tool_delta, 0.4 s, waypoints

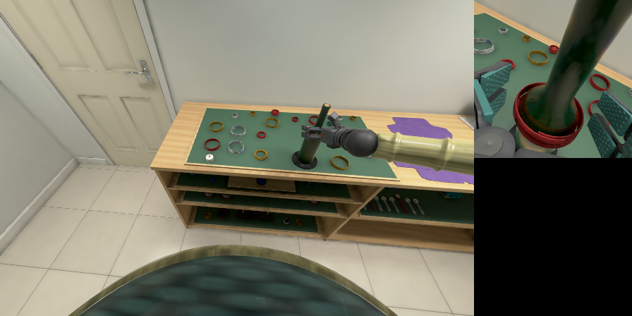R 330 486 605, -20 46 87, 97 0 22, 104. Base. Camera 688, 0 74 67, 100 0 0

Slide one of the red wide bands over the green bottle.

R508500496500500500500 B500500499
